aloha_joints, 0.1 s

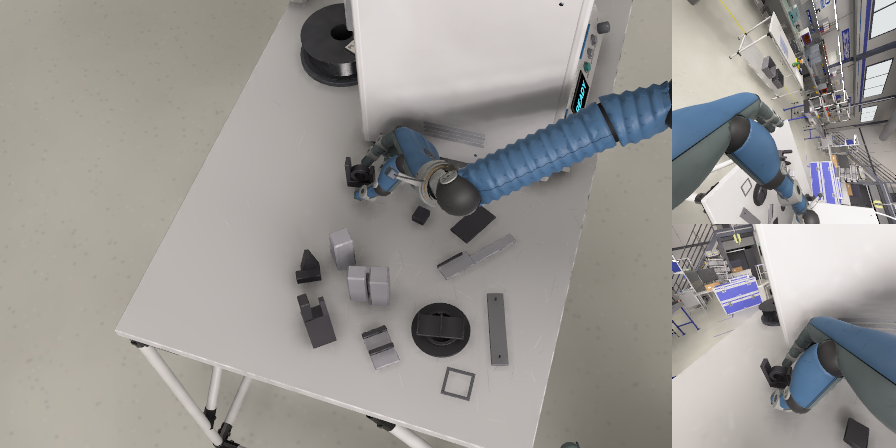R joints 82 19 67 49 40 61 -22, 1024 -363 1036, 67 7 -74, 12 -99 1, 36, tips 25 30 198, 27 113 200, 11 70 119, -18 64 106. L joints 142 61 5 142 -34 51 62, 616 261 1322, 59 -81 3, -75 -53 40, 154, tips 26 17 196, 37 -167 198, 7 -168 200, -22 -169 194. Torso joints 478. Camera 669 531 2386, 24 -48 -85, -94 -32 -9
[2.471, 1.068, 0.095, 2.473, -0.590, 0.893, 1.082, 1.00, 0.026, 0.017, 0.196, 0.037, -0.167, 0.198, 0.007, -0.168, 0.200, -0.022, -0.169, 0.194, 1.424, 0.327, 1.167, 0.861, 0.691, 1.072, -0.386, 0.24, 0.025, 0.030, 0.198, 0.027, 0.113, 0.200, 0.011, 0.070, 0.119, -0.018, 0.064, 0.106, 0.478]

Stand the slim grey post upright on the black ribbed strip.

[2.462, 1.068, 0.098, 2.473, -0.594, 0.898, 1.081, 1.00, 0.026, 0.017, 0.196, 0.037, -0.167, 0.199, 0.007, -0.168, 0.200, -0.022, -0.169, 0.194, 1.481, 0.403, 1.185, 1.024, 0.681, 1.155, -0.375, 0.21, 0.026, 0.035, 0.198, 0.026, 0.113, 0.200, 0.011, 0.070, 0.119, -0.018, 0.064, 0.106, 0.481]
